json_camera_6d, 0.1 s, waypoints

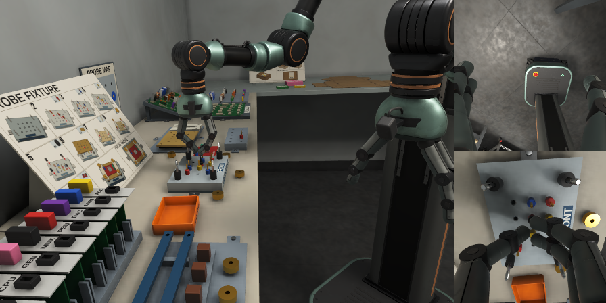R -75 -7 818, 5 94 34, 99 -2 -10, 0, tips 0 -9 142, 12 7 144, -12 8 144. L 260 60 475, 5 94 35, -61 -25 75, 126, tips 0 75 145, 12 -74 147, -12 -74 147. Base. Camera 348, -5 -94 -35
{"right": {"position": [-0.075, -0.007, 0.818], "rotation": [0.087, -0.345, 0.934, 0.995, -0.019, -0.100], "gripper": 0.000, "thumb": [0.000, -0.009, 0.142], "index": [0.012, 0.007, 0.144], "middle": [-0.012, 0.008, 0.144]}, "left": {"position": [0.260, 0.060, 0.475], "rotation": [-0.790, 0.250, -0.559, -0.611, -0.246, 0.753], "gripper": 0.126, "thumb": [0.000, 0.075, 0.145], "index": [0.012, -0.074, 0.147], "middle": [-0.012, -0.074, 0.147]}, "base": [0.000, 0.000, 0.000]}

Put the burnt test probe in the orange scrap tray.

{"right": {"position": [-0.075, 0.024, 0.830], "rotation": [0.094, -0.349, 0.933, 0.994, -0.016, -0.106], "gripper": 0.012, "thumb": [0.000, -0.015, 0.145], "index": [0.012, 0.015, 0.147], "middle": [-0.012, 0.014, 0.146]}, "left": {"position": [0.260, 0.060, 0.475], "rotation": [-0.790, 0.249, -0.560, -0.611, -0.246, 0.753], "gripper": 0.126, "thumb": [0.000, 0.075, 0.145], "index": [0.012, -0.074, 0.147], "middle": [-0.012, -0.074, 0.147]}, "base": [0.000, 0.000, 0.001]}
